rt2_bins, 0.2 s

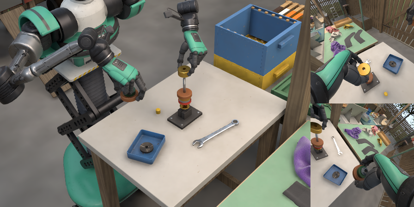R 518 -189 1116, -1 0 -100, 90 43 0, 50, tips 16 13 124, 24 78 126, 6 78 126, -10 43 56, -22 42 51. L 499 88 1052, -7 -42 -91, -99 17 0, 26, tips 15 -18 124, 15 -73 125, 7 -45 62, -10 -43 56, -22 -42 51. Base. Camera 1348 -825 1941, -57 51 -64, 70 71 -6

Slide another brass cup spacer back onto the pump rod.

0 128 128 128 128 128 128 162 128 128 128 128 128 128 128 128 128 128 128 128 128 128 128 128 127 121 128 128 128 226 128 128 128 128 128 128 128 128 128 128 128 128 128 128 128 128 128 128
